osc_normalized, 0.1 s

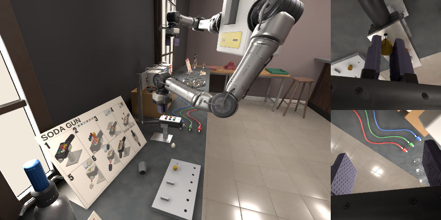R 326 -402 510, 4 3 -100, 47 -88 -1, 94. L 442 58 185, 0 0 -100, -89 -46 0, 16. Base. Camera 517 824 549, -11 -90 -42, -99 11 1

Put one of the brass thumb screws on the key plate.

[0.000, 0.000, 0.000, 0.000, 0.000, 0.000, -1.00, -0.003, 0.003, -0.013, 0.000, 0.000, 0.000, 0.79, 0.000, 0.000, 0.000]
